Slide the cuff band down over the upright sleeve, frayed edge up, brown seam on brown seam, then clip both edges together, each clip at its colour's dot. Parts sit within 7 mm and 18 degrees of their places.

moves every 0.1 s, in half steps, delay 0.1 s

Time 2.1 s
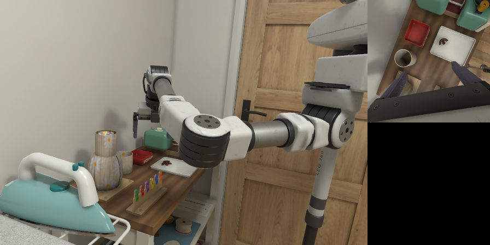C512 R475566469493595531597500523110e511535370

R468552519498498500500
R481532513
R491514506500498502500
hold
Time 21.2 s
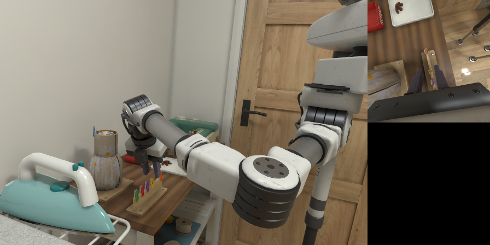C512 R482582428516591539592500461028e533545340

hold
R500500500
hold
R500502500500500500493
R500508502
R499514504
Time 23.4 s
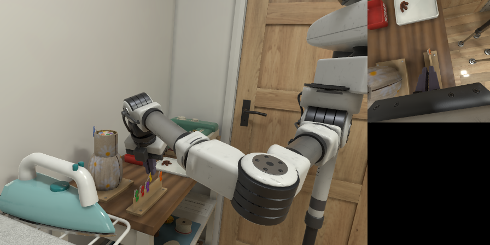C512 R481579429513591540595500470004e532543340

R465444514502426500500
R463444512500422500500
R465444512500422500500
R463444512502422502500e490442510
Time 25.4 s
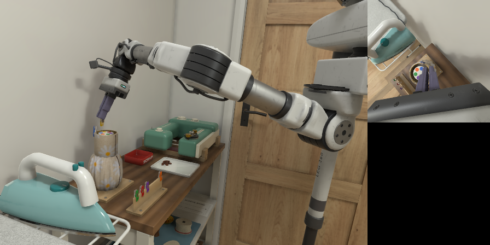C512 R437545443467591474439500579004e510500387

hold
hold
R500506498
R498510498
R498510498
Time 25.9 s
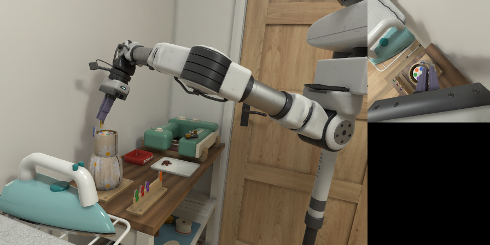C512 R437546443467591475439500579004e510501386

R500510500
R502510500
R500512500
hold
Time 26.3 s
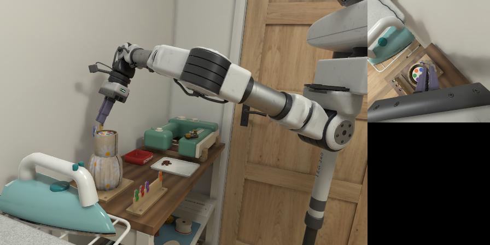C512 R436548443466591475439500579004e510501386

hold
hold
R500498502
R500486502
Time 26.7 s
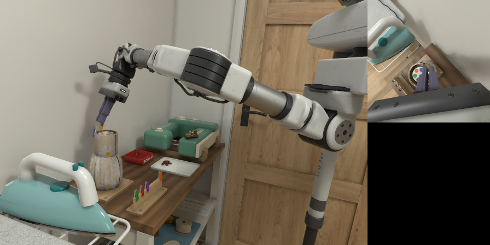C512 R436548443466591474439500579004e510501386

R500484502
R500492502
R498504502
R498510502
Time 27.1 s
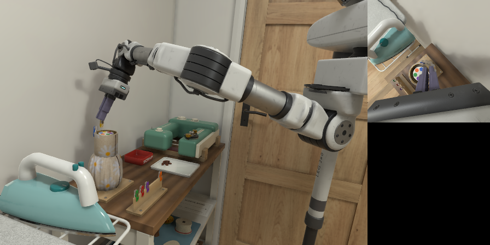C512 R436546443467591475439500580004e510501387

R500510500
R500508500
R500510498
R500512500
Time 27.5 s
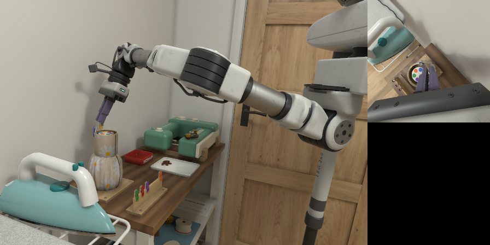C512 R436548443467591475439500579004e510502387

R500508500
hold
hold
R500506500
R500510500
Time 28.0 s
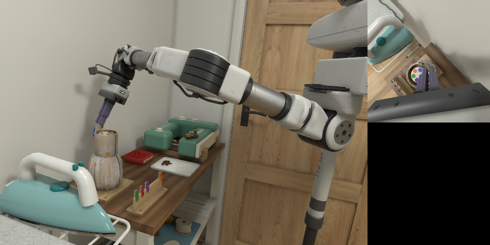C512 R436549443467591475439500579004e510502386

R500510500
R500506500500500500512
hold
hold
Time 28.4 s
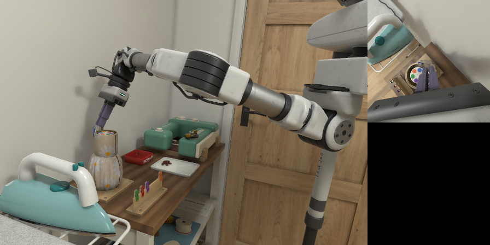C512 R436551443467591474439500579004e510503386

hold
hold
hold
R500498500
R500490500
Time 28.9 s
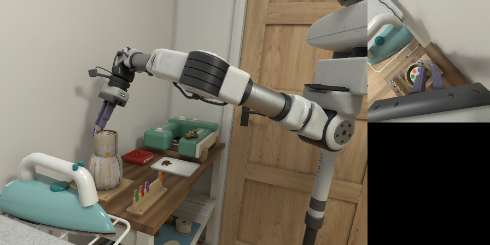C512 R436551443467591475439500579016e510503386

R504480499500498502508
R527472497498494502500
R554472493498490502500
R585486491497484504500e516480466
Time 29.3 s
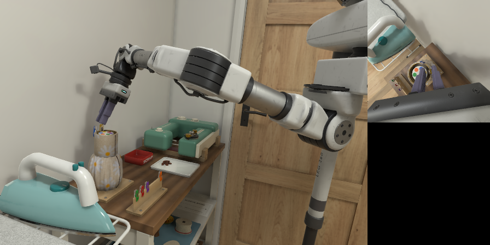C512 R438547443466590473438500578016e511501386

R604508486495478505500e515488462
R608536487495472505500
R602562487493470503500
R589582489493470503500
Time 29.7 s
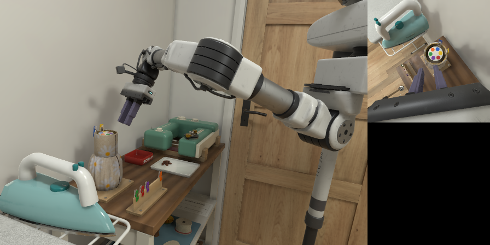C512 R461550440468588465425499566024e514498377

R579594490493468503500
R575598491493470503500
R570594492493472503500e487522518
R558582494494476501500e490508525
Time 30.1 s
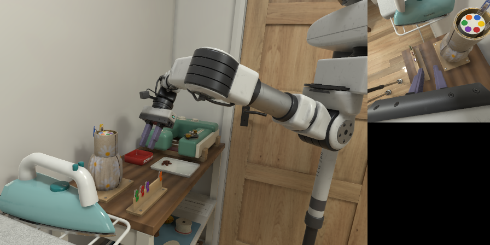C512 R476567438473585455414500550024e512503378

R543566495496482501500e490510521
R525546498498490500500e492514511
R506526499
R500510500
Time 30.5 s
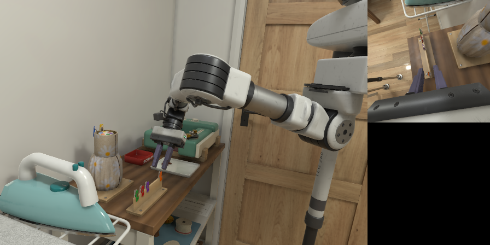C512 R486582437479583449408500538024e510506382

hold
hold
hold
R500508500500500500493
R500516500
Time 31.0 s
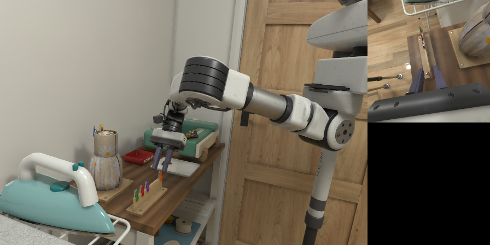C512 R486583437479583449408500538024e509507382

R498514500
R498508500
R500504500
R500502500500500500493
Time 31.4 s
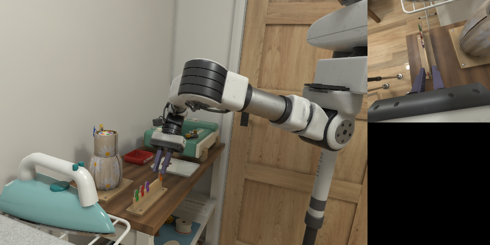C512 R486585437479583449408500538017e509508383

hold
R500500500500500500497
hold
R498500502502500500497
